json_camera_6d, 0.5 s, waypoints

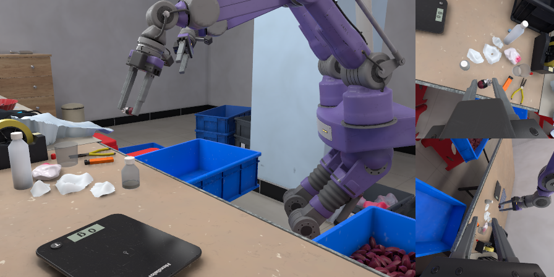R -91 -246 1220, -9 71 -69, -21 -69 -69, 32. L -196 -76 902, -35 94 4, -86 -34 39, 34. Camera 333, 0 -97 -25
{"right": {"position": [-0.091, -0.246, 1.220], "rotation": [0.973, -0.080, -0.215, -0.209, -0.695, -0.688], "gripper": 0.032}, "left": {"position": [-0.196, -0.076, 0.902], "rotation": [-0.374, -0.100, -0.922, -0.860, -0.335, 0.385], "gripper": 0.034}}

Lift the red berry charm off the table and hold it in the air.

{"right": {"position": [-0.129, -0.202, 1.216], "rotation": [0.941, -0.064, -0.332, -0.195, -0.904, -0.380], "gripper": 0.032}, "left": {"position": [-0.164, -0.149, 1.066], "rotation": [-0.379, 0.360, -0.853, -0.920, -0.250, 0.304], "gripper": 0.032}}
